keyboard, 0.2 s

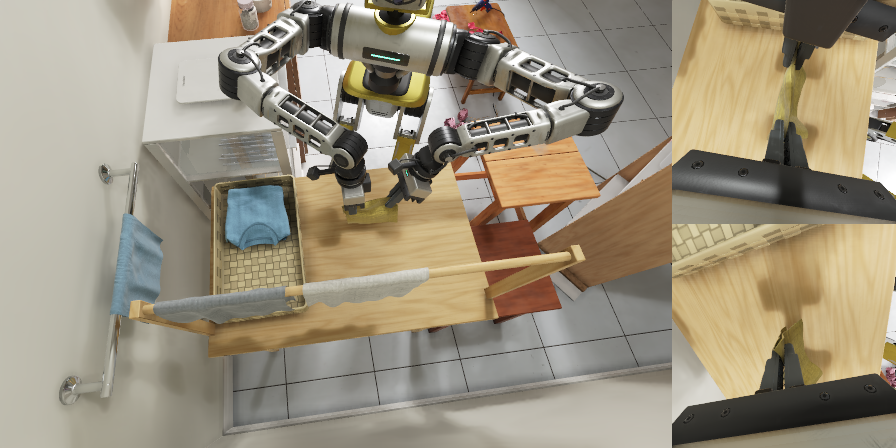R 44 765 367, 7 98 -16, -12 17 98, 4. L 142 764 386, -44 88 -20, -12 16 98, 4. Base. Camera 885, 0 92 39, 100 0 0

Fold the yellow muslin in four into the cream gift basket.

R> a10 r22 s10 k3 z2 L> a10 r22 s10 k3
